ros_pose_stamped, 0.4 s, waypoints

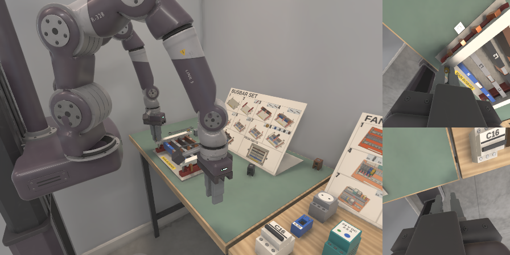R 300 -376 987, 0 0 -100, -14 -99 0, 22. L 357 143 947, 1 -1 -100, 59 -81 1, 12. Base. Camera 33 -725 1361, 48 79 -38, 84 -53 -6
right_pose: {position: {x: 0.3003, y: -0.3757, z: 0.9866}, orientation: {x: 0.997, y: -0.072, z: -0.001, w: 0.000}}
right_gripper: {position: 0.0220}
left_pose: {position: {x: 0.3575, y: 0.1427, z: 0.9472}, orientation: {x: 0.951, y: 0.309, z: 0.001, w: 0.004}}
left_gripper: {position: 0.0118}
base: {forward: 0.0000, left: 0.0000, turn_left: 0.000}

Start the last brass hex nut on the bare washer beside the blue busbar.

right_pose: {position: {x: 0.3098, y: -0.3067, z: 0.9829}, orientation: {x: 0.942, y: 0.334, z: -0.001, w: -0.002}}
left_pose: {position: {x: 0.3567, y: 0.1461, z: 0.9464}, orientation: {x: 0.996, y: -0.094, z: 0.003, w: 0.000}}
left_gripper: {position: 0.0000}
base: {forward: 0.0002, left: 0.0001, turn_left: 0.000}
